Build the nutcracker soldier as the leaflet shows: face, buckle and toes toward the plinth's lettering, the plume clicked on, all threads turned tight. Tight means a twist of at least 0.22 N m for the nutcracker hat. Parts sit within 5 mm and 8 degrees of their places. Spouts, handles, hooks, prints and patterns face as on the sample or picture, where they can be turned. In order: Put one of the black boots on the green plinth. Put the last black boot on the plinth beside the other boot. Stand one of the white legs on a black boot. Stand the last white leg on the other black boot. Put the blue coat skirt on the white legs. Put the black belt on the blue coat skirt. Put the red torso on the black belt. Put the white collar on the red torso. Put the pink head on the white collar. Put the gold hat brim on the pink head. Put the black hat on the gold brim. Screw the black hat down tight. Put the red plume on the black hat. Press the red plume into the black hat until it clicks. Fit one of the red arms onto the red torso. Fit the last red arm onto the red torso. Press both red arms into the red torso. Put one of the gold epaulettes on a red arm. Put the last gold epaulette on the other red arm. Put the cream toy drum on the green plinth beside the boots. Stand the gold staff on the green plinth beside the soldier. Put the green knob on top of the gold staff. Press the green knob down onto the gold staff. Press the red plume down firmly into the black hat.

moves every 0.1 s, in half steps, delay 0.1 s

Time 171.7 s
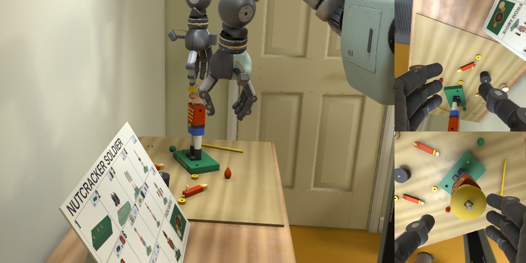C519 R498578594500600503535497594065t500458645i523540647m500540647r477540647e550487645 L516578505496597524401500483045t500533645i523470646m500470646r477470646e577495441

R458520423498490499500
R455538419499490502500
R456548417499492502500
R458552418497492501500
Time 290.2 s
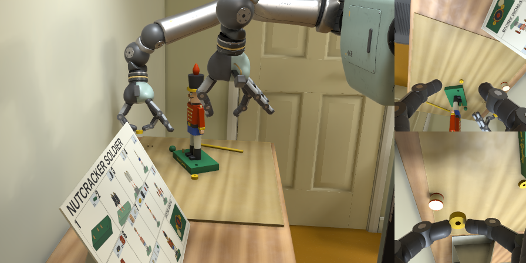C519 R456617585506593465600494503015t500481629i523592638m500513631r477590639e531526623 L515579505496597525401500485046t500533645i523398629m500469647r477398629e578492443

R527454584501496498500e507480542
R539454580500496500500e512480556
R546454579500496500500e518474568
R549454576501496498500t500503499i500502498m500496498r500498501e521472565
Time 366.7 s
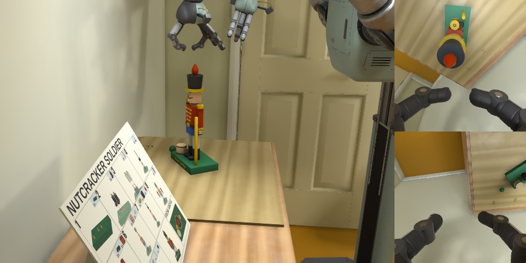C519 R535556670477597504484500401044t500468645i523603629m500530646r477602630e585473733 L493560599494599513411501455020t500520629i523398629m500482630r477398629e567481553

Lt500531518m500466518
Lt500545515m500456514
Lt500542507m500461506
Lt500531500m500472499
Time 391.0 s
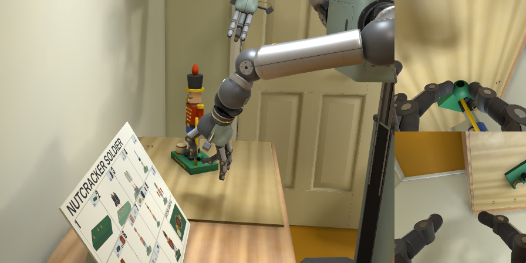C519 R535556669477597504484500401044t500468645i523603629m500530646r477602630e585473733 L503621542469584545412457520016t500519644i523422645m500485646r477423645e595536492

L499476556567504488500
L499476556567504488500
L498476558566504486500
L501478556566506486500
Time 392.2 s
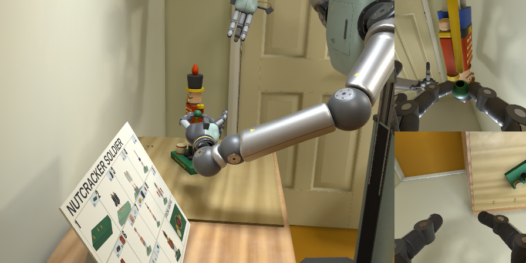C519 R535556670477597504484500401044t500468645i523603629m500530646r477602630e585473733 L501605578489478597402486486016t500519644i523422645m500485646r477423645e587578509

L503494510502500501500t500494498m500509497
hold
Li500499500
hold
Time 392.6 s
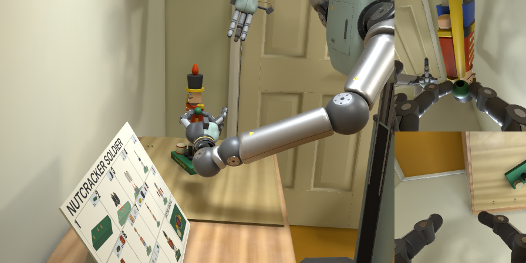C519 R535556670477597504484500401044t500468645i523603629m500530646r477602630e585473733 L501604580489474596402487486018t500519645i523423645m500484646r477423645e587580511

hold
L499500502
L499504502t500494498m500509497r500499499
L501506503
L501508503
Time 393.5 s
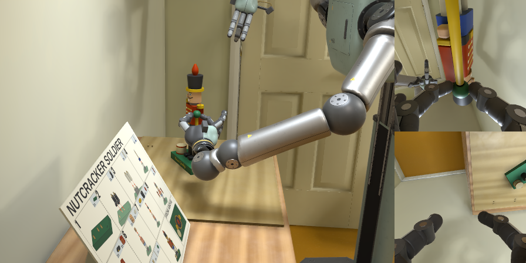C519 R535556670477597504484500401044t500468645i523603629m500530646r477602630e585473733 L500606581489474596402487486018t500519645i523421645m500484647r477421644e586581512

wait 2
L502500501
L502502501
L504504501
Li500499499r500499500
L502502501
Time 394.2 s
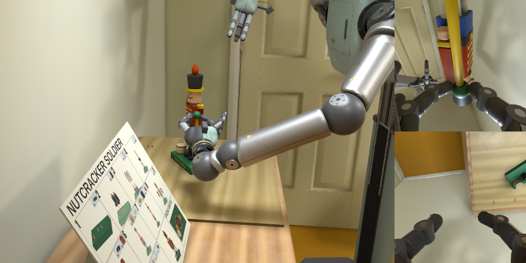C519 R535556670477597504484500401044t500468645i523603629m500530646r477602630e585473733 L500607581489474596402487486017t500519645i523421645m500484647r477421644e586581512

Lt500496499m500505498
Lt500502502i500481489m500493503r500481488
Lm500491503
Lt500503502i500483489m500491503r500483488
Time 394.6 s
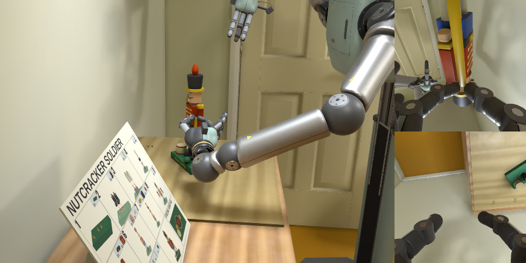C519 R535556670477597504484500401044t500468645i523603629m500530646r477602630e585473733 L500608581489474596402487486007t500515644i523412640m500490645r477412640e586581513

Li500491493m500496501r500490492
Li500494495m500499500
Li500496496m500501500
hold
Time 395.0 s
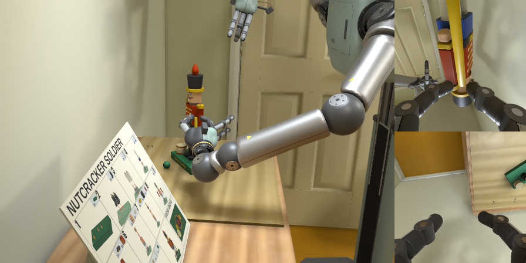C519 R535556670477597504484500401044t500468645i523603629m500530646r477602630e585473733 L500608581489474596402487486015t500517645i523399631m500484647r477398630e586581513

hold
hold
Li500498498
hold
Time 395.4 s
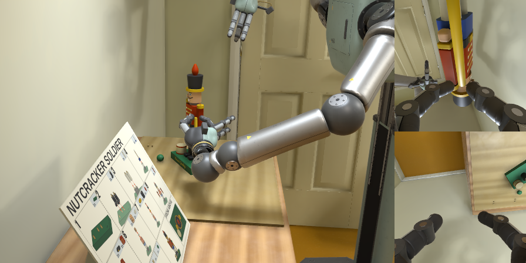C519 R535556670477597504484500401044t500468645i523603629m500530646r477602630e585473733 L500608581489474596402487486014t500517645i523401633m500485647r477398629e586581513

hold
Li500498498
Li500495496
hold
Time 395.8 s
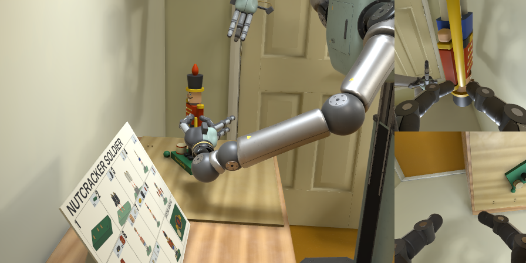C519 R535556670477597504484500401044t500468645i523603629m500530646r477602630e585473733 L500608581489474596402487486014t500517645i523403634m500485647r477398629e586581513

hold
hold
Li500498498
Lt500501500m500499500
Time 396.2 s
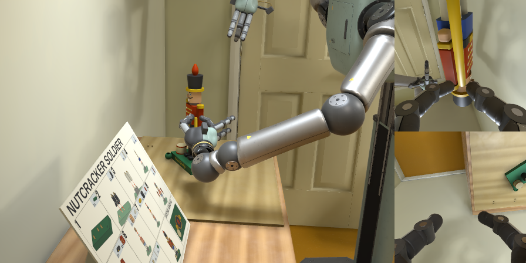C519 R535556670477597504484500401044t500468645i523603629m500530646r477602630e585473733 L500608581489474596402487486014t500517645i523399631m500485647r477398629e586581513

Lt500505500m500496500
Lt500508500i500498498m500492500
Lt500510500i500497497m500490500
hold
hold
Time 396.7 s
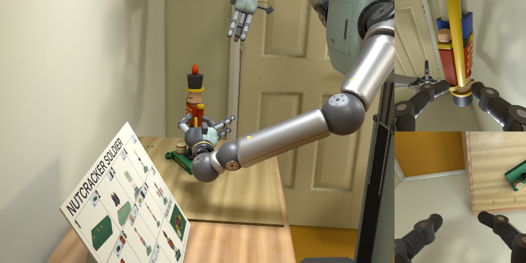C519 R535556670477597504484500401044t500468645i523603629m500530646r477602630e585473733 L500608581489474596402487486029t500524645i523400631m500477647r477398629e586581513

hold
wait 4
L504496495
L504494484
L507492466
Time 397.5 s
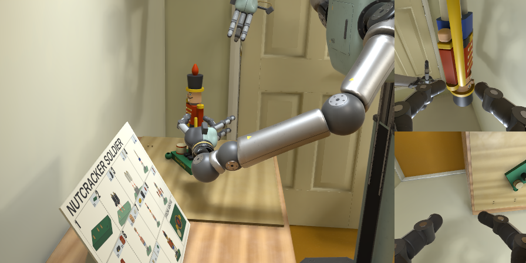C519 R535556670477597504484500401044t500468645i523603629m500530646r477602630e585473733 L500607580489474596402487486036t500527645i523400631m500474647r477398629e586581513

L509490452
L509490445
L506490447
L506492459
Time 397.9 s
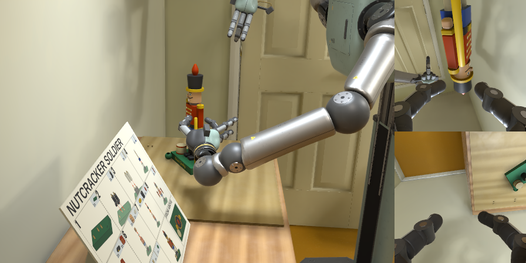C519 R535556670477597504484500401044t500468645i523603629m500530646r477602630e585473733 L502606571489474596402487485036t500527645i523400631m500474647r477398629e587579510

L506494474
L504496489
hold
hold
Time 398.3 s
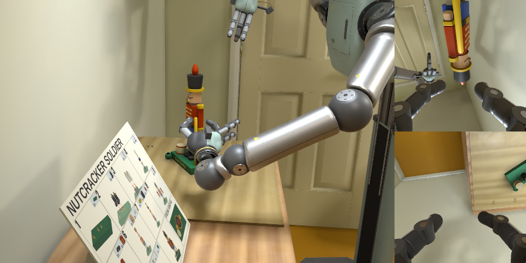C519 R535556670477597504484500401044t500468645i523603629m500530646r477602630e585473733 L502605564489474596402487485036t500527645i523400631m500474647r477398629e588577508

hold
hold
B501503504
B504515517
B507530534
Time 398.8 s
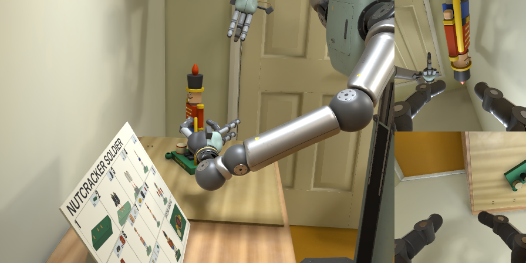C519 R534556668477597503485500401044t500468645i523603629m500530646r477602630e585473732 L503605562488474596402487485036t500527645i523400631m500474647r477398629e588577508

B509543547
B510547552
L503502488 B509543547
B507531535
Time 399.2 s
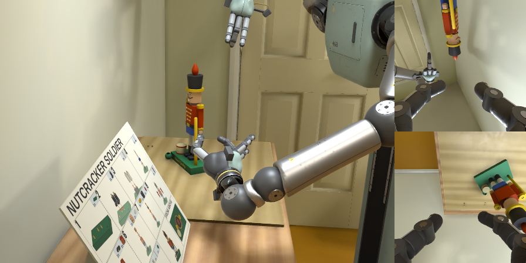C519 R527556631477597501499501400044t500468645i523603629m500530646r477602630e569473706 L511606522475474593405487471036t500527645i523400631m500474647r477398629e602577485

B503513516
hold
hold
hold
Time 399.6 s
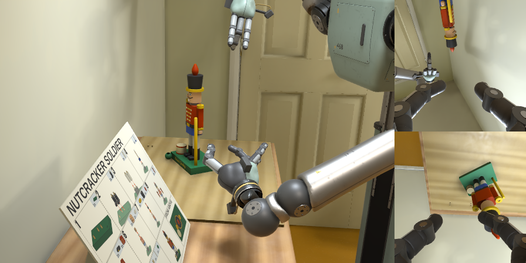C519 R527556624476597499503500400044t500468645i523603629m500530646r477602630e564474695 L515604514471475592407487467036t500527645i523400631m500474647r477398629e610577474

hold
hold
hold
hold
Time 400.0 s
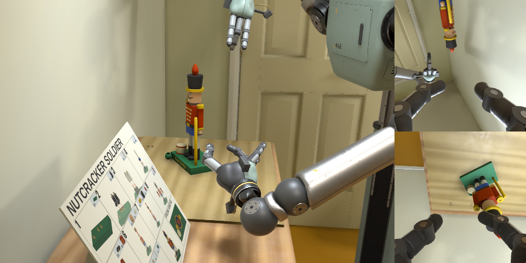C519 R526556621476597499504500400044t500468645i523603629m500530646r477602630e563473694 L515605512471474592407487467036t500527645i523400631m500474647r477398629e610577475

hold
hold
R497504503500494500500
R490512503503486499500t500502500m500499500
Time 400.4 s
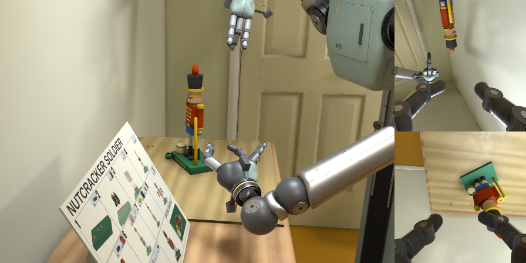C519 R526556622476597499504500400044t500468645i523603629m500530646r477602630e564473694 L515605512471474592407487467036t500527645i523400631m500474647r477398629e610577474

R479524509508472497500t500501500
R469534513510458496500t500507499i500499501m500490498r500499500
R460542518511448494500t500502500i500500499m500499500r500501499
R455548521511442494500m500499500r500501499e475520497
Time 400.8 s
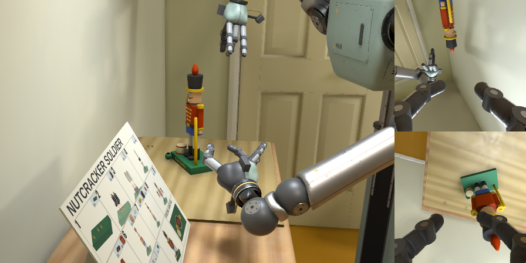C519 R519564624480598500534506406036t500472645i523602630m500525646r477600632e559477694 L515605512471474592407487467036t500527645i523400631m500474647r477398629e610577474

R453550520511438494500t500509498i500499501m500488497r500501499e476520495
R451552519510434496500t500501500i500502498m500500501r500502498e471522491
R452552517509434495500t500505499i500502498m500494499e464534494
R450554517509434495500t500497501i500503497m500506502r500504496e458542492
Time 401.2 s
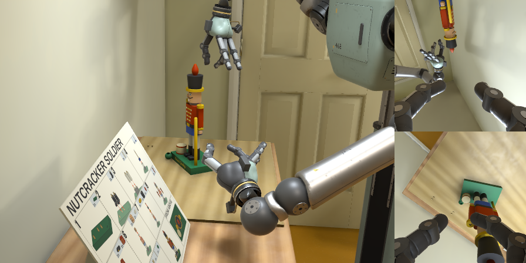C519 R510574628485599499570510429029t500475644i523600632m500521645r477599632e555481693 L515605512471474592407487467036t500527645i523400631m500474647r477398629e610577474

R452556513509434495500i500504496e458548487
R451556508509432495500i500504496e456548480
R453554498507432494500r500503498e457548474
R456554491507434494500e458544466
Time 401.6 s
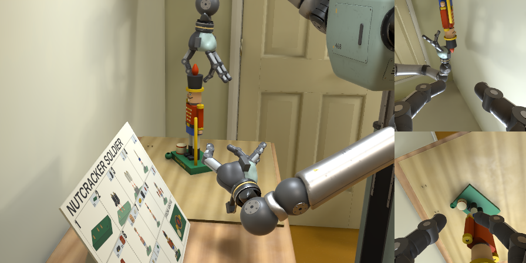C519 R499587630491600499596509472035t500473645i523599632m500526647r477600632e546490691 L515605512471474592407487467036t500527645i523400631m500474647r477398629e610577474

R459554484504436495500r500503497e460538456
R460556475504434495500e460542449
R463554470502434494500r500501499e462544444
R464552466502436494500e465548443
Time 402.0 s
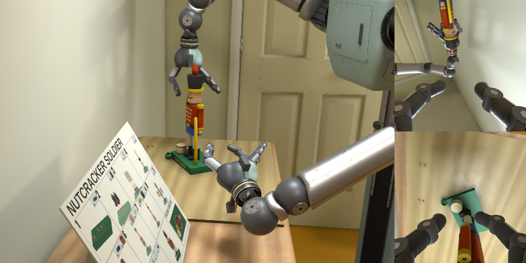C519 R490599625497600500598503520036t500473645i523599632m500526647r477602629e538499682 L515605512471474592407487467036t500527645i523400631m500474647r477398629e610577474

R465552464500434496500e467548437
R465554464500434496500e470552434
R467554465500434496500e475552429
R470554468498436495500e478556431
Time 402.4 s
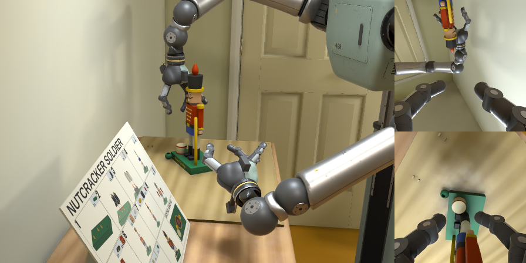C519 R481611617502600500576499564036t500473645i523599632m500526647r477603629e531509669 L515605512471474592407487467036t500527645i523400631m500474647r477398629e610577474

R474560472496434494500e482562432
R477566476496432494500e488564435
R483568484495436496500e493566437
R489566489495442496500e496566447
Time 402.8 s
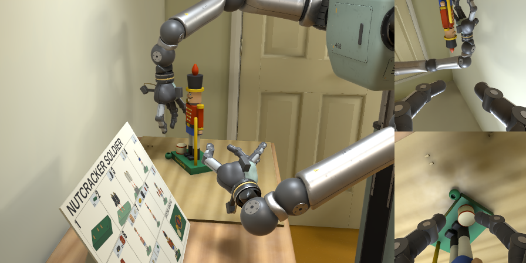C519 R476625611508600500537498593036t500473645i523599632m500526647r477603629e527521655 L515605512471474592407487467036t500527645i523400631m500474647r477398629e610577474

R497558497495454496500e499562459
R501546503496470499500
R502532505498484499500
R501516503
